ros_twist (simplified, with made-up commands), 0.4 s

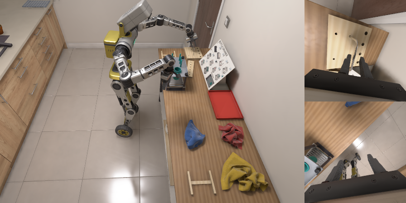R 420 -370 283, 0 0 -100, -32 -95 0, 72. L 634 439 114, 41 9 -91, 89 20 42, 26. Base. Camera 443 -1363 1238, -8 65 -76, 99 15 3

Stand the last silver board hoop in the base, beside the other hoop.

right_twist: {linear: {x: 0.000, y: 0.000, z: 0.000}, angular: {x: 0.00, y: 0.00, z: 0.00}}
right_gripper: {position: 0.072}
left_twist: {linear: {x: 0.002, y: 0.002, z: -0.007}, angular: {x: 0.01, y: -0.01, z: 0.00}}
left_gripper: {position: 0.026}
cmd_vel: {linear: {x: 0.000, y: 0.000}, angular: {z: 0.000}}
